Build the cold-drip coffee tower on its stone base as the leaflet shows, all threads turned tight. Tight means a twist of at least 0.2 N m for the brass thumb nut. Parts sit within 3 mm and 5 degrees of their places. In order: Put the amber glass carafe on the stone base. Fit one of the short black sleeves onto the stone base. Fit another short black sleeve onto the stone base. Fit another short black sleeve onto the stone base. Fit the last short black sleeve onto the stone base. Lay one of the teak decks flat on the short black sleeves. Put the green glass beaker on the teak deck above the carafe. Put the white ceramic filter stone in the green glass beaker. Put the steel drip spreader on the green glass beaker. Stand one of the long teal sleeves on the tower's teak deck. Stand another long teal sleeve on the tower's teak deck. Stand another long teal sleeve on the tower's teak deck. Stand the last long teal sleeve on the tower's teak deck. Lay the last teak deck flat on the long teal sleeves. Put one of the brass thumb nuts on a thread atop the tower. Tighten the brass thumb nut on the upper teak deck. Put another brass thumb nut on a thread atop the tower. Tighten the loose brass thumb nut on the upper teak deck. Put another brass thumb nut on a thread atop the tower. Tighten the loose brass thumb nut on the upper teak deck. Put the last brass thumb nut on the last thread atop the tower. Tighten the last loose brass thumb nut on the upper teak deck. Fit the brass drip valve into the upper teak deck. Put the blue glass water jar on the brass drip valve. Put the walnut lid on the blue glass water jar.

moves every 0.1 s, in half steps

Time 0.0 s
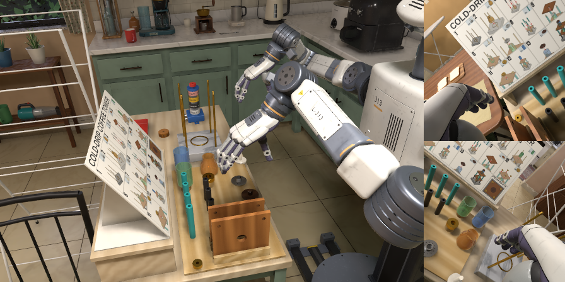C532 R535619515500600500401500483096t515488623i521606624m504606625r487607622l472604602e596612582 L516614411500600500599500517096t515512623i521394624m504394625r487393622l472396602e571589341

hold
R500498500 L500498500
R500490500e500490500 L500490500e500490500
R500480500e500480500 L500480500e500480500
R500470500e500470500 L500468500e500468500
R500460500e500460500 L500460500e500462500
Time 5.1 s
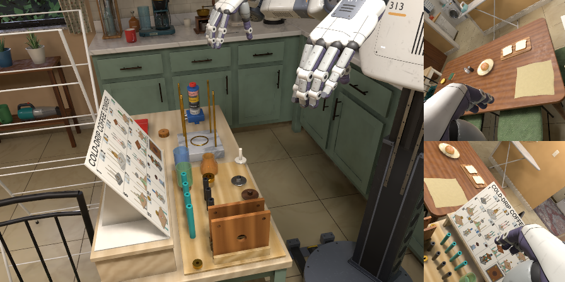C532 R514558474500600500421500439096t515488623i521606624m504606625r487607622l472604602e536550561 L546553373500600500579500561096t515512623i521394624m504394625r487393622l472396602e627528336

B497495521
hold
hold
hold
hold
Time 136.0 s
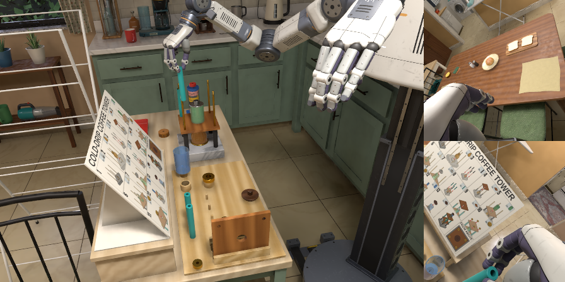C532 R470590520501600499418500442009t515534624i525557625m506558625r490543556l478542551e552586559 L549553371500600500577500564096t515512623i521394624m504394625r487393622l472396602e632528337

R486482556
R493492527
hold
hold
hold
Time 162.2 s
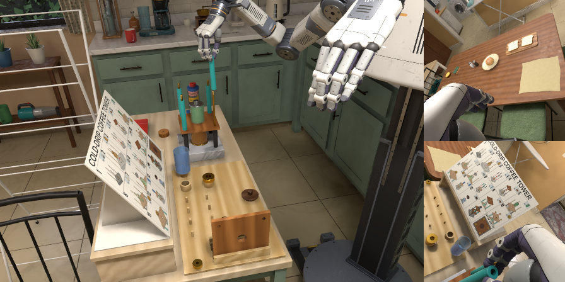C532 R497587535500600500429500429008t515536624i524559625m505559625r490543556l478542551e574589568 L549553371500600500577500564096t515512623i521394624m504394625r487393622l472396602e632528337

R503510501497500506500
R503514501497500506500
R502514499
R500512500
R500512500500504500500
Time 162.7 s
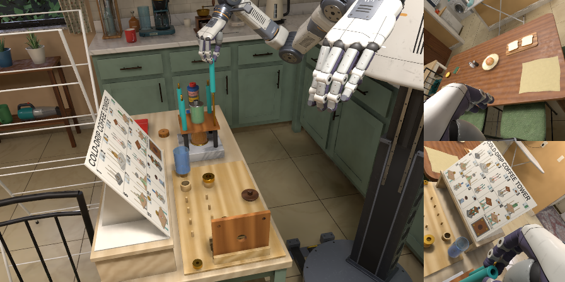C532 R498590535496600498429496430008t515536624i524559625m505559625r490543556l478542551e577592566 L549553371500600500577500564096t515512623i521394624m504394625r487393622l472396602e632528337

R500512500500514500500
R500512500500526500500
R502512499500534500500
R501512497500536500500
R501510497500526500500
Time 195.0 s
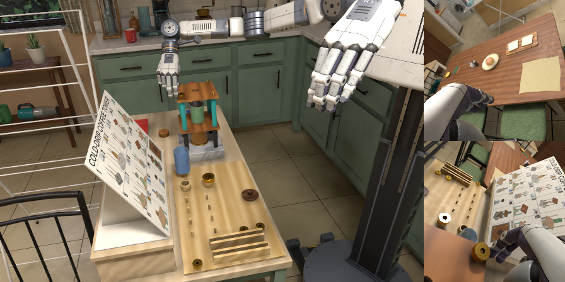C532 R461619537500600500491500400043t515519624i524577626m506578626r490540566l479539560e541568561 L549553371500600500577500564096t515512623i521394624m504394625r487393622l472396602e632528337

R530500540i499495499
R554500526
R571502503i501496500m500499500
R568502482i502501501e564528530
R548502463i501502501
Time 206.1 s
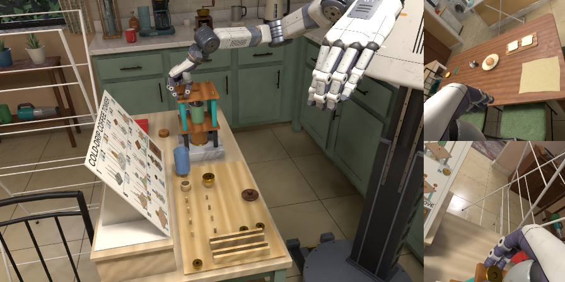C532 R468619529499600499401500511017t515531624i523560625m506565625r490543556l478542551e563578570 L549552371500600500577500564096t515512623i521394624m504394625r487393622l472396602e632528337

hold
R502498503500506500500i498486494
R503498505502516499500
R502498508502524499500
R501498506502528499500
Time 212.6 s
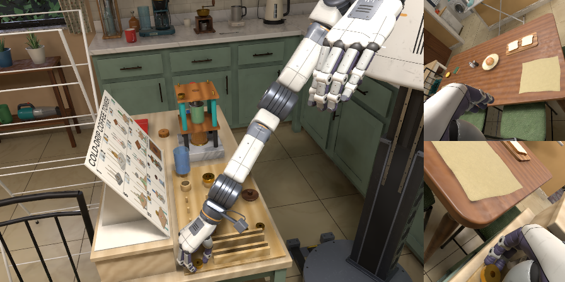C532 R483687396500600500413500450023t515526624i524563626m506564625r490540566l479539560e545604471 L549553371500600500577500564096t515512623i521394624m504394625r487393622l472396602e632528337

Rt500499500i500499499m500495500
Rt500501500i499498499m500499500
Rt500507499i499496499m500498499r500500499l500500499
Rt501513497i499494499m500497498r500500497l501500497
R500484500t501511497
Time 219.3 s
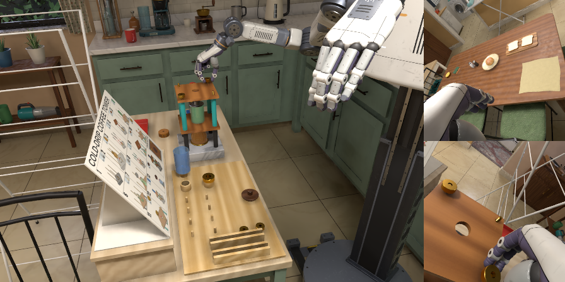C532 R492618564498600500400498502019t515527624i524561626m506562625r490542556l478542551e597589571 L549553371500600500577500564096t515512623i521394624m504394625r487393622l472396602e632528337

R499500498500582496500
R500500500499580498500t502510498i499493498m500495499
R502500499500558500500t501503499i500498499m500498499
R502500499500534500500t500499500i500501500m500501500
R502500499502510499500t501497500i500503500m500503500
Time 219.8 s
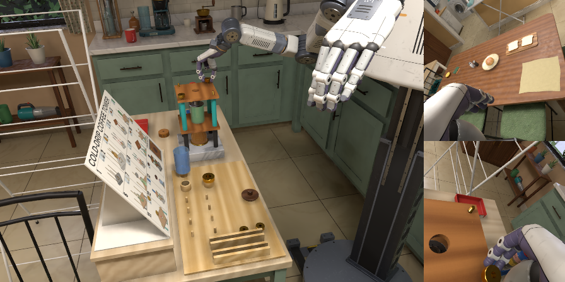C532 R492618564499600500414500551021t514527624i524561625m506564626r490542556l478542551e591594566 L549553371500600500577500564096t515512623i521394624m504394625r487393622l472396602e632528337

R502500499502490499500t501495500i500505500m500504500
R502502499500452500500t501490500i500514499m500511499r500500503l500500503
R500502500499416498500t500494500m500509499r500499504l500499503
R501500502500396500500t500497500i499507500m500505500r500500505l501498506
R499498503498388501500r500499505l500499503
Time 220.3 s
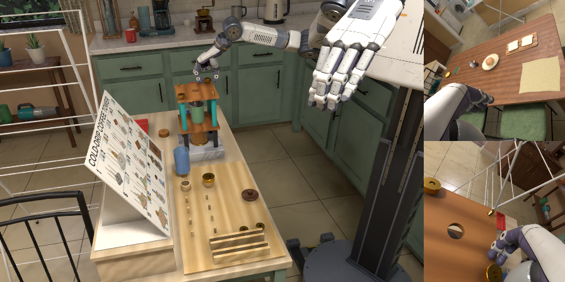C532 R492619564501600500401501510042t515518624i524575625m506575625r490542560l478540555e595589571 L549553371500600500577500564096t515512623i521394624m504394625r487393622l472396602e632528337

R498498501499388503500t500501500r500500503l500500503
R497498502499388503500i500499500r500500502l500500502e458466519
R497498499498388501500r500500502
R497498499498386501500
R499498498498388501500l500500501
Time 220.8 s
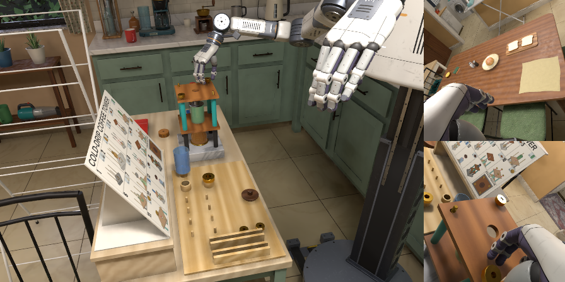C532 R492619564501600500433501426040t515519624i524574625m506574625r490541565l478540558e585580576 L549553371500600500577500564096t515512623i521394624m504394625r487393622l472396602e632528337

R500498500498394501500r500499501
R500498500500428500500
Rr500499501l501499501
hold
R501500502500500500500
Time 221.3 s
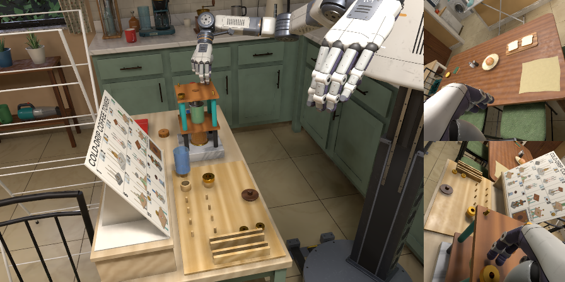C532 R492618564500600500477500403040t515519624i524574625m506574625r490540566l479539560e573575576 L549553371500600500577500564096t515512623i521394624m504394625r487393622l472396602e632528337

hold
hold
R503500512
R502496524
R486496536
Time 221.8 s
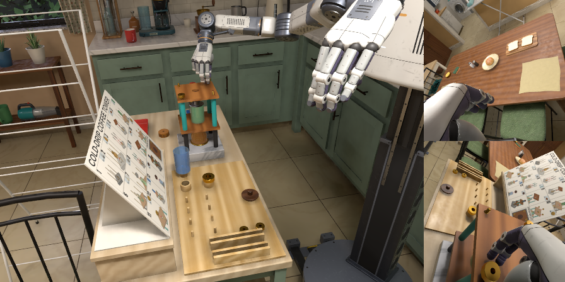C532 R492618566500600500478500403040t515519624i524574625m506574625r490540566l479539560e572574576 L549553371500600500577500564096t515512623i521394624m504394625r487393622l472396602e632528337

R465498539
R469500543501500502500
R492502546i499492500
R529504539i499490499
R557502523i500490499e552508514
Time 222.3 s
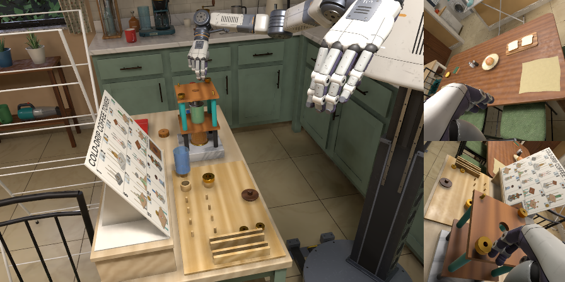C532 R488618575499600500477499403041t515519624i522577626m506574626r490540566l479539560e567571575 L548553371500600500577500564096t515512623i521394624m504394625r487393622l472396602e632528337

R574502497i501493499
R570500474
R543504455i501503500
R508506449i500504501m502508502
R466506462i500504501m502508502
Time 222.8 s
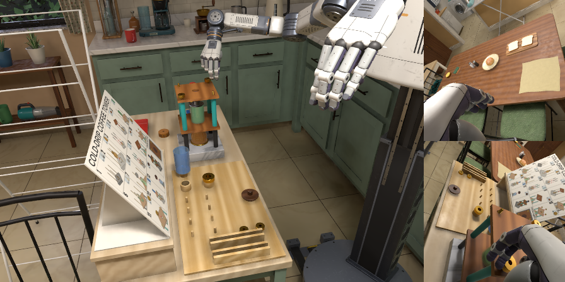C532 R500618570499600500477500403036t515519624i524572625m506569624r490540566l479539560e580576577 L550552371500600500577500564096t515512623i521394624m504394625r487393622l472396602e632528337

R440504479m501509502
R427502505m500508501
R432504530m499500500
R461502545m499497499
R496502549i499493499m499496499
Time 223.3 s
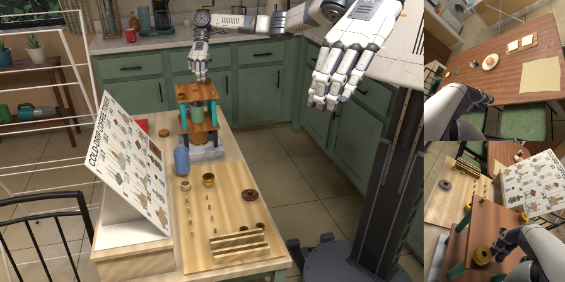C532 R487618572500600500478500402044t515519624i524579626m508578626r490540566l479539560e566572575 L549553371500600500577500564096t515512623i521394624m504394625r487393622l472396602e632528337

R534500536i500494499e524496509
R558500517i500495499m499498500
R569500492
R565500472
R540504457i501502500
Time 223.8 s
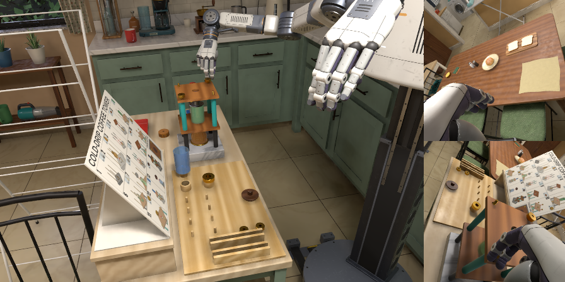C532 R498618575499600500477499403035t515519624i523571625m505567623r490540566l479539560e577574577 L549552371500600500577500564096t515512623i521394624m504394625r487393622l472396602e632528337

R509506451i501503501m502508503
R468506461m502509503
R440504477m501510502
R426502503m500509502
R428502527
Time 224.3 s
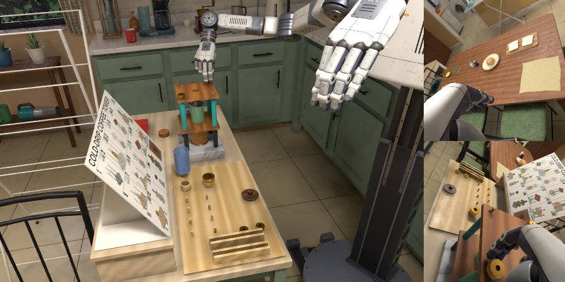C532 R493618568500600500478500402044t515520624i525576626m508580626r490540566l479539560e572574575 L550552371500600500577500564096t515512623i521394624m504394625r487393622l472396602e632528337

R459504544i499498499m498497499
R495502547i498493499m499496499e483480503
R535500537i499494499m499496499
R559498519i500495500
R569500492i501496500
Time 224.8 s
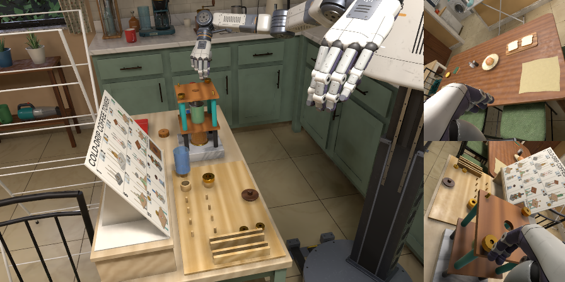C532 R492619577500600500477500403039t515519624i522571625m506575625r490540566l479539560e570572576 L549553371500600500577500564096t515512623i521394624m504394625r487393622l472396602e632528337

R563500469
R540504454i500502500
R509506451i500503500m502509502
R469506462m501510503
R441504478m501510503
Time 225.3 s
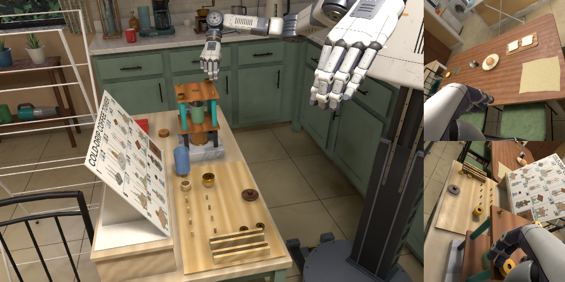C532 R499619569500600500478500403038t515520624i523574625m508571624r490540566l479539560e578576576 L550552371500600500577500564096t515512623i521394624m504394625r487393622l472396602e632528337

R429500504
R433502527m497500500
R464504541m498497499
R492502546i499492499m499496499e480480502
R507500540i499491499m500496499
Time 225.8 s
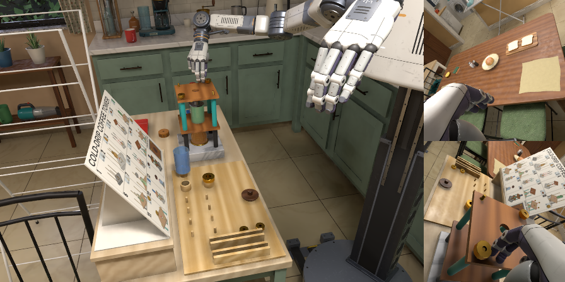C532 R487619574500600499478499403045t515519624i523580626m506577626r490540566l479539560e566572575 L549553371500600500577500564096t515512623i521394624m504394625r487393622l472396602e632528337

R506500527i500490499
R491500489i500494500
R479500455i500501500m500499500
R480500456
R492500477i501503500
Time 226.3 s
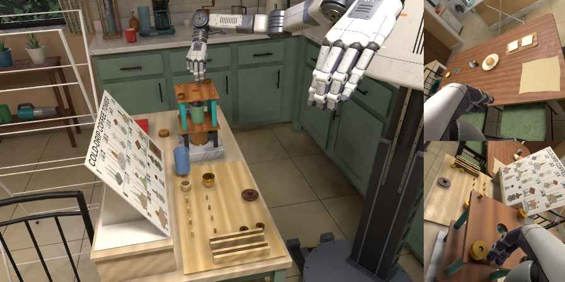C532 R485619571500600500478500403039t515519624i523573625m506574625r490540566l479539560e565571574 L549553371500600500577500564096t515512623i521394624m504394625r487393622l472396602e632528337

hold
hold
hold
hold
hold
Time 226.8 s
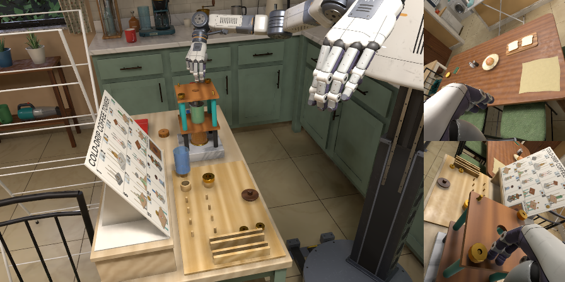C532 R486619571500600500478500403040t515520624i524574625m506574625r490540566l479539560e565571574 L549552371500600500577500564096t515512623i521394624m504394625r487393622l472396602e632528337

R497500499
R498500501
hold
hold
hold
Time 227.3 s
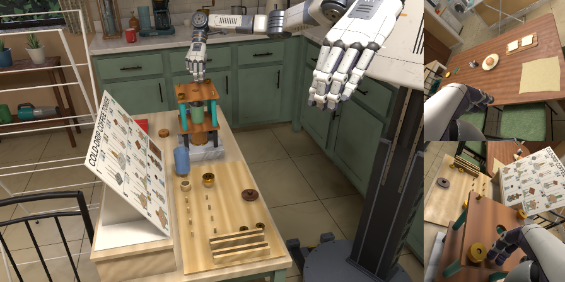C532 R485619571500600500478500403040t515520624i524574625m506574625r490540566l479539560e564571574 L549553371500600500577500564096t515512623i521394624m504394625r487393622l472396602e632528337

R520500486
R536500475
R537500484
R517498502
R495500519i500499500
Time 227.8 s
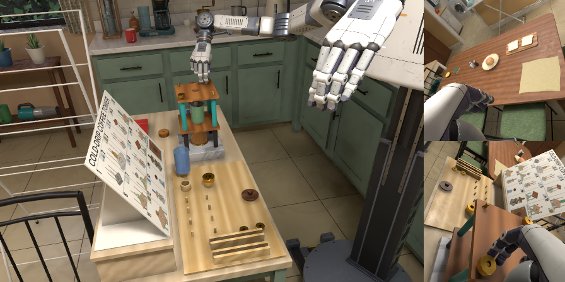C532 R490619568499600500477500403041t515520624i524576625m506574625r490540566l479539560e571574575 L549553371500600500577500564096t515512623i521394624m504394625r487393622l472396602e632528337

R479502528i499497500
R484502537i499494500
R496504541i498491500
R505502541i499489499
R505502529i500489499
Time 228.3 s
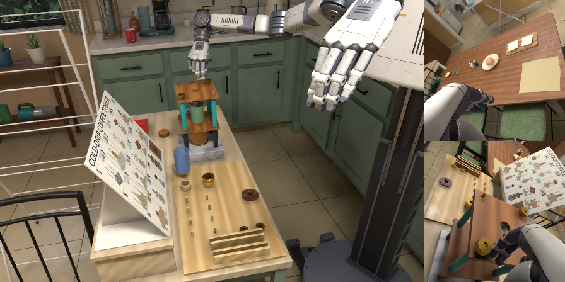C532 R488619575500600500477499403041t515519624i522576626m506574625r490540566l479539560e566572575 L549553371500600500577500564096t515512623i521394624m504394625r487393622l472396602e632528337

R493498492i501493499e491490501
R483498454i501501500
R499500443i500504500
R524502454
R530502480i501505501
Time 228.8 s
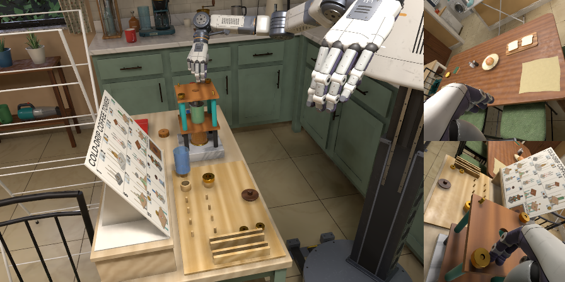C532 R488619568500600500478500403039t515520624i523572625m506574625r490540566l479539560e569573575 L549553371500600500577500564096t515512623i521394624m504394625r487393622l472396602e632528337

R520500502
R498498520
R481500527
R481502536
R494502542i499492499
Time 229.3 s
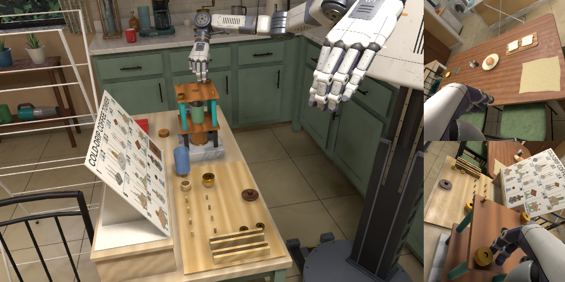C532 R488619571500600500478500403044t515520624i525582626m506574625r490540566l479539560e567572575 L549553371500600500577500564096t515512623i521394624m504394625r487393622l472396602e632528337

R503502542i499490499
R505502529i499489499
R493500492i500491499
R484498456i500499500
R499500443i500502500e518510503
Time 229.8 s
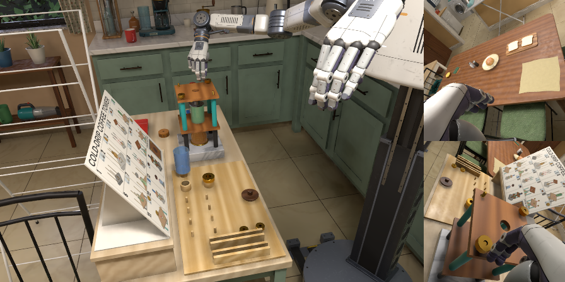C532 R487619573499600500477500403038t515519624i523570625m506574625r490540566l479539560e565572574 L550552372500600500577500564096t515512623i521394624m504394625r487393622l472396602e632528337

R524502454i500504500
R530500480i501503500
R518498503
R496498521
R481502527i500498500
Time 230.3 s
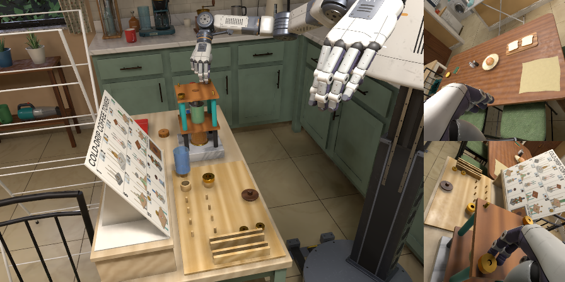C532 R490619569499600500477500403043t515520624i525579625m506574625r490540566l479539560e570573575 L550552371500600500577500564096t515512623i521394624m504394625r487393622l472396602e632528337

R483502535
R494502542i499491500
R503502542i499489500
R505502532i499485499
R495502496i499484499
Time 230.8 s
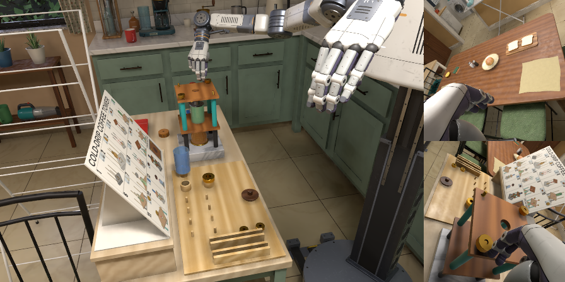C532 R488619576500600500477500403040t515519624i523574626m506574625r490540566l479539560e566571575 L549553371500600500577500564096t515512623i521394624m504394625r487393622l472396602e632528337

R485500458i500495499
R494498441i500503500
R516498447i501505500e534514506
R532500463i501507501
R536500479
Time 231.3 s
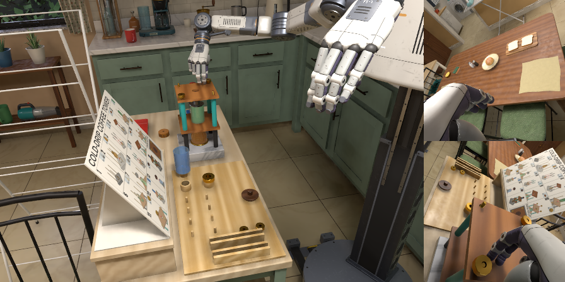C532 R489619566500600500478500403039t515520624i524573625m506574625r490540566l479539560e570574575 L549553371500600500577500564096t515512623i521394624m504394625r487393622l472396602e632528337

R525498491i500501500
R510500497
hold
hold
Rt500504500i500496500m500495500
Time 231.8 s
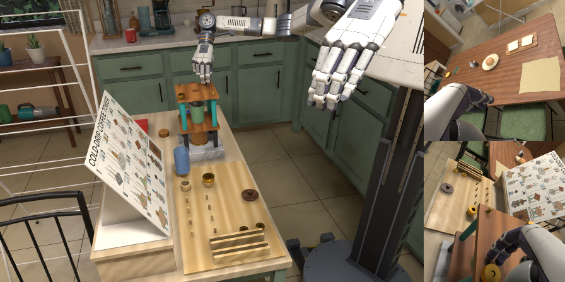C532 R492619565500600500478500403040t515520624i524574625m506574625r490540566l479539560e573575576 L549553371500600500577500564096t515512623i521394624m504394625r487393622l472396602e632528337

hold
Rt500504500i500496500m500495500
Rt500503500i500496500m500495500
Rt500503500i500496500m500495500
Rt500503500i500496500m500495500
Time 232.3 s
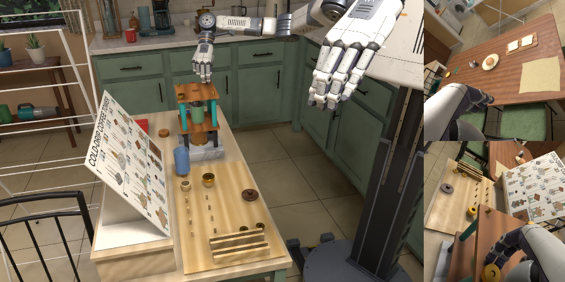C532 R492619565500600500478500403029t515524624i524569625m506567625r490540566l479539560e573575575 L549553371500600500577500564096t515512623i521394624m504394625r487393622l472396602e632528337

Rt500503500i500496500m500498500
Rt500503500i500496500m500501500
Rt500504500i500496500
Rt500499500i500498500
Rt501510497i499495498m500493497r500500499l500500499
Rt502521493i498489496m499487495r500500497l500500497
Rt503529489i498485495m499484494l501500497
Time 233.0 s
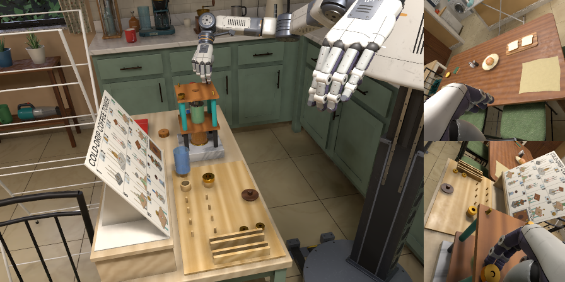C532 R492619565500600500478500403020t515529624i524563625m506564625r490540565l479539559e573575575 L549553371500600500577500564096t515512623i521394624m504394625r487393622l472396602e632528337

Rt502525491i498488496m499487495r500500497
Rt502522493i498489497m500489496r500500497l501501497
hold
Rr500500497l500500498
Ri498489496m499488495r500500497l500500498
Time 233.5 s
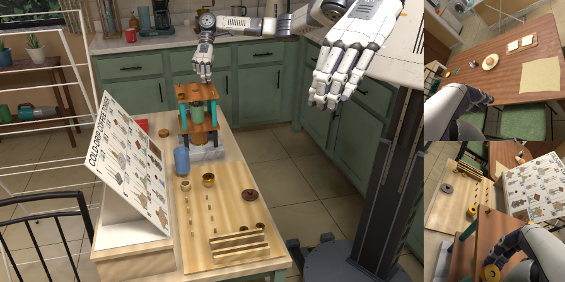C532 R492619565500600500478500403019t516530624i524563625m507564625r490540561l479540554e573575575 L549553371500600500577500564096t515512623i521394624m504394625r487393622l472396602e632528337

hold
hold
Rt501522492r499501498l500501498
hold
hold
Rr500502499l500501499
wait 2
R501500502500510500500
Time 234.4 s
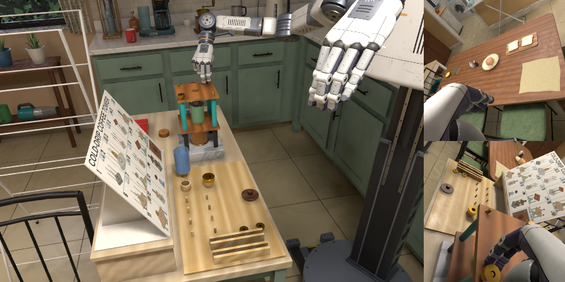C532 R492619565500600500478500403019t515530624i524563625m506564625r490542556l478541551e573575575 L549553371500600500577500564096t515512623i521394624m504394625r487393622l472396602e632528337

R501500502500528500500
R500500500500544500500
R500500500500552500500t502525491i498488496m500486495r500501499
R498500501500554500500t504528489i498487495m499484493
R498500501500552500500t506531487i498485495m499482492e545512502
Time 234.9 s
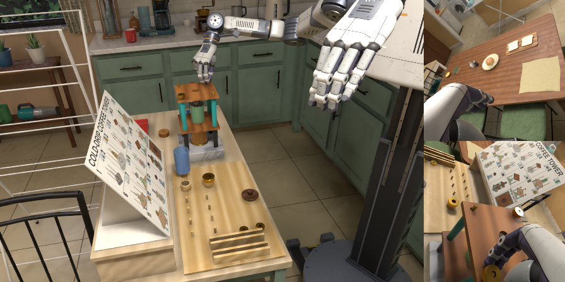C532 R493619564500600500447500415018t512530623i524562625m507565626r490543556l478541551e582579575 L549553371500600500577500564096t515512623i521394624m504394625r487393622l472396602e632528337

R497500502500552500500
R498500504500552500500t507531487i497486495
R499500503500554500500t508531487i497487495e535522489
R499500503500554500500e530536480
R498500504500554500500
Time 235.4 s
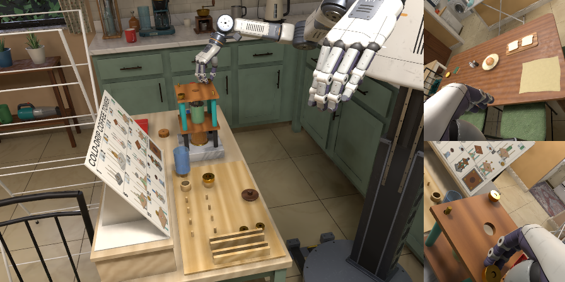C532 R493619564500600500416500445018t511530623i524561625m507565625r490543556l478541551e591584574 L549553371500600500577500564096t515512623i521394624m504394625r487393622l472396602e632527337

R498500504500552500500
R498500504500554500500
R499500503500554500500t510531486m499481491
R499500505502546499500
R500500504502534499500
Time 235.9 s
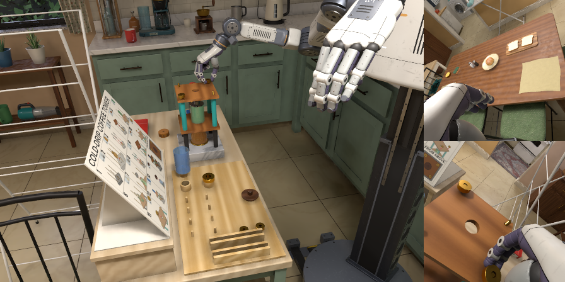C532 R492619564500600499401500484017t511531623i524560625m508565625r490543556l478541551e596588571 L549553371500600500577500564096t515512623i521394624m504394625r487393622l472396602e632528337

R500500504502524499500
R500500504500520500500
R500500504500518500500t512531487
R500500504500518500500
R500500504502520499500
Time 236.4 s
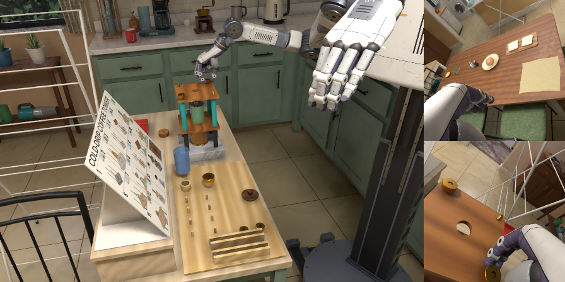C532 R492619564499600499400499501017t511531623i525560625m509565625r490543556l478541551e596590570 L549553371500600500577500564096t515512623i521394624m504394625r487393622l472396602e632528337

R500500504502520499500t513532486m496480490
R500500504502520499500
R500500504499518498500
R500500504499518498500m501483492
R500500504500518500500
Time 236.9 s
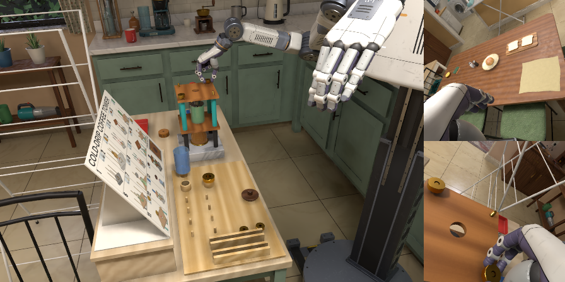C532 R492619564500600499401500515016t513531623i525560625m504563624r490543556l478541551e596592568 L549553371500600500577500564096t515512623i521394624m504394625r487393622l472396602e632528337

R499500503502526499500
R499500503502538499500t512531486i496486494
R499500503502550499500
R499500503500554500500
R499500503499554498500t514532486m499482492
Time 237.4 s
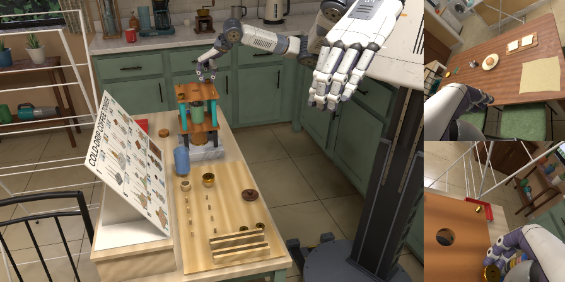C532 R492619564499600500411499545017t512531623i526560625m507564625r490543556l478541551e593596565 L549553371500600500577500564096t515512623i521394624m504394625r487393622l472396602e632528337

R500500500500492500500
R501500502
hold
hold
hold
